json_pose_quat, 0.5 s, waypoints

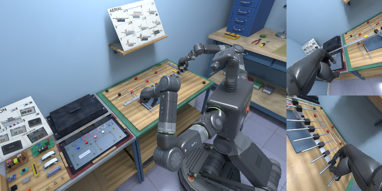R 502 -267 954, 0 1 -100, 96 30 0, 12, tips 15 29 124, 15 66 125, 6 45 63, -10 43 56, -22 42 51. L 360 359 1122, 10 0 -99, -99 -10 -10, 15, tips 15 -26 124, 16 -68 125, 6 -44 74, -10 -40 66, -22 -40 60. Base. Camera -60 848 1739, 52 -55 -66, -76 -64 -6
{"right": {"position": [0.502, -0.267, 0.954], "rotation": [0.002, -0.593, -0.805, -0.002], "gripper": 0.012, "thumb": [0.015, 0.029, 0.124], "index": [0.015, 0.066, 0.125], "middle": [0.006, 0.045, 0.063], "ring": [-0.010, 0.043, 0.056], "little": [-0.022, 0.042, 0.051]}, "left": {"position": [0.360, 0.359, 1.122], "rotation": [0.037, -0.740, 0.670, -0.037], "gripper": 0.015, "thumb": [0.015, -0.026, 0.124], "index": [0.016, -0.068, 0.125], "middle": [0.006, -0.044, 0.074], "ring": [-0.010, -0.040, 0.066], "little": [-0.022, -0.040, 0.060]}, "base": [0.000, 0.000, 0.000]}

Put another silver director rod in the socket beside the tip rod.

{"right": {"position": [0.503, -0.267, 0.951], "gripper": 0.000, "thumb": [0.016, 0.039, 0.121], "index": [0.017, 0.055, 0.122], "ring": [-0.010, 0.044, 0.055], "little": [-0.021, 0.042, 0.051]}, "left": {"position": [0.360, 0.360, 1.122], "index": [0.015, -0.068, 0.125], "middle": [0.006, -0.043, 0.074], "ring": [-0.010, -0.040, 0.065], "little": [-0.021, -0.040, 0.060]}}
